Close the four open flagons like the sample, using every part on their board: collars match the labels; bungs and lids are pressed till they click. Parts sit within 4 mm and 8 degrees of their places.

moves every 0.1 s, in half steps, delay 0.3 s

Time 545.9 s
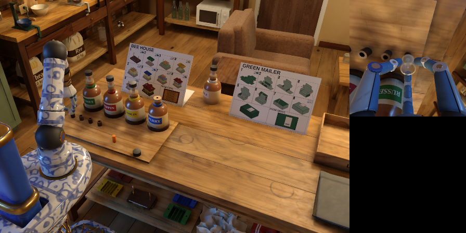C537 R357761619500600500433500574030t500478647i521512647m480512647e375648553

hold
hold
R498480497
R500456496
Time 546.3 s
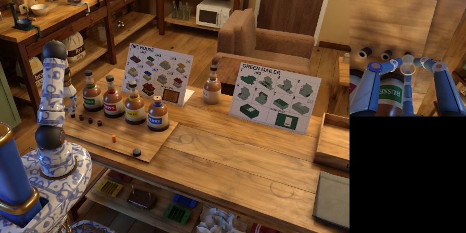C537 R357761619500600500433500574028t500479646i519511646m481511646e375648553

R502428496
R507408496
R515402493
R524408492
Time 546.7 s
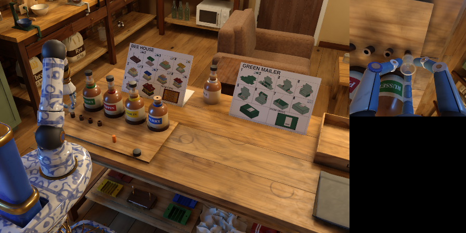C537 R358753619500600500433500574028t500479646i519511646m481511646e375644549

R539416490
R549422488
R562430486
R573438485
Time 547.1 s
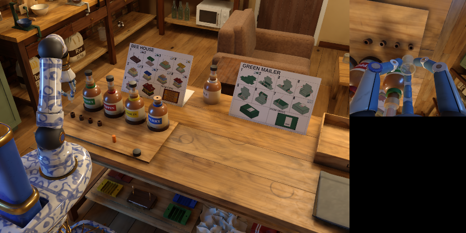C537 R363733618500600501433500575028t500479646i519511646m481511646e376638539

R587446484
R594452482
R601460480
R607468479
